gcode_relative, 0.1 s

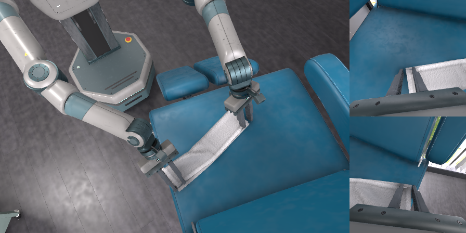R 974 -40 674, 70 6 -72, 9 -100 0, 29. L 924 313 677, 41 7 -91, 17 -98 0, 30. Camera 1026 -30 1472, -32 14 -93, 54 84 -6

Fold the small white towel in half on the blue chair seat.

T1 G91 G1 X-0.5 Y-0.5 Z1.1 A0.0 B0.0 C0.0 S28.8
T2 G91 G1 X0.0 Y0.0 Z0.0 A0.0 B0.0 C0.0 S30.2
